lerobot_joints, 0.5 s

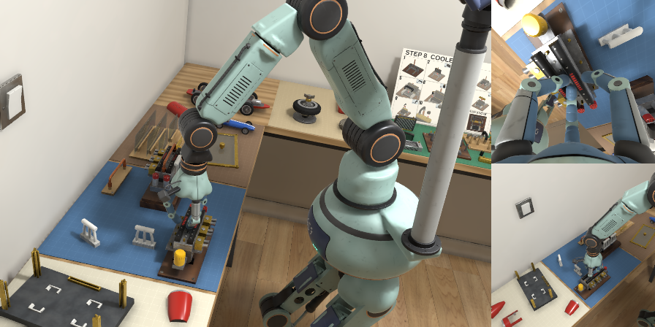R joints -5 23 115 -1 33 87, 422 38 95, 1 0 -100, 16 -99 0, 17, tips 0 -15 144, 21 11 146, -10 2 144. Torso joints 270. Base. Camera 589 962 851, -25 -81 -52, -97 21 14
{"j1.pos": -4.9, "j2.pos": 23.0, "j3.pos": 115.4, "j4.pos": -1.4, "j5.pos": 33.1, "j6.pos": 86.6, "grip.pos": 12, "thumb_x.pos": 0.0, "thumb_y.pos": -15.2, "thumb_z.pos": 144.4, "index_x.pos": 20.9, "index_y.pos": 11.4, "index_z.pos": 146.0, "middle_x.pos": -9.8, "middle_y.pos": 2.3, "middle_z.pos": 144.5, "t1.pos": 270.3, "forward.pos": 0.0, "left.pos": 0.0, "turn_left.pos": 0.0}

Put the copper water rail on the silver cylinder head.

{"j1.pos": -2.4, "j2.pos": 19.6, "j3.pos": 112.7, "j4.pos": -0.5, "j5.pos": 39.1, "j6.pos": 79.0, "grip.pos": 18, "thumb_x.pos": 0.0, "thumb_y.pos": -21.2, "thumb_z.pos": 145.5, "index_x.pos": 18.4, "index_y.pos": 10.5, "index_z.pos": 147.0, "middle_x.pos": -18.4, "middle_y.pos": 9.5, "middle_z.pos": 145.8, "t1.pos": 270.3, "forward.pos": -0.2, "left.pos": 0.0, "turn_left.pos": 0.0}
